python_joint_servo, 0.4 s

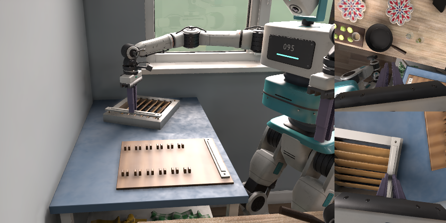R joints 92 42 -104 47 -80 82 -129, 591 -433 73, 0 0 -100, 72 69 0, 15. L joints 102 73 -80 119 104 -106 -42, 360 330 222, 0 0 -100, 100 -1 0, 13. Torso joints 341. Base. Camera 1040 758 572, -43 -82 -38, -89 46 0
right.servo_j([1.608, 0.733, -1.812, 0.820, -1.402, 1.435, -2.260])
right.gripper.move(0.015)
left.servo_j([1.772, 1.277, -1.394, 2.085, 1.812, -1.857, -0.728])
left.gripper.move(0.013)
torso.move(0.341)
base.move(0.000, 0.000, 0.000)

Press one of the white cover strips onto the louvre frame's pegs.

right.servo_j([1.599, 0.729, -1.811, 0.814, -1.401, 1.428, -2.261])
right.gripper.move(0.000)
